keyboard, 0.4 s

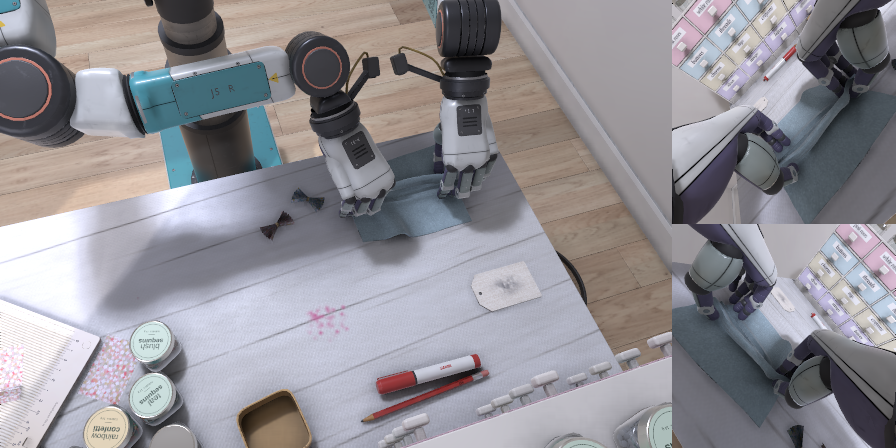R 74 640 390, 0 100 -1, 61 -1 -80, 0, tips 16 40 122, 22 53 120, 4 50 123, -13 48 119, -28 50 106. L 194 641 434, 1 100 0, -15 0 99, 27, tips 15 -28 121, 21 -70 123, 4 -69 122, -12 -68 120, -27 -70 108. Camera 1405, 4 88 48, 100 -5 0

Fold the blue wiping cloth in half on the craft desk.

L> x27 thumb 2 -19 -8 index 0 12 -3 middle 0 7 -2 ring 0 1 0 little 0 1 0
